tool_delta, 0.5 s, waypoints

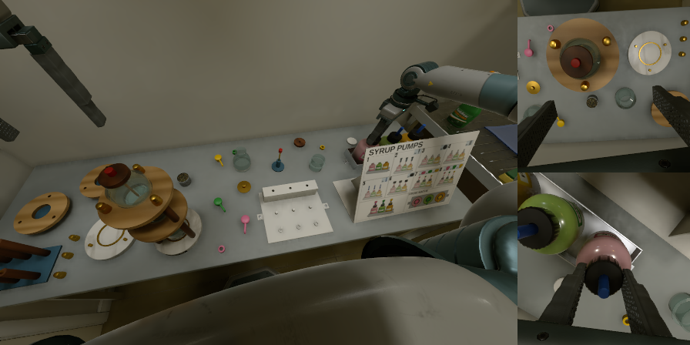R 483 546 553, -1 100 0, -79 -1 -61, 47. L -354 211 247, 0 100 0, -97 0 -26, 128. Base. Head -15 55. Camera 1492, 0 82 57, 100 0 0

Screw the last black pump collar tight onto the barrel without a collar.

R500500499501500487515 L500500500 B500499500 E500500
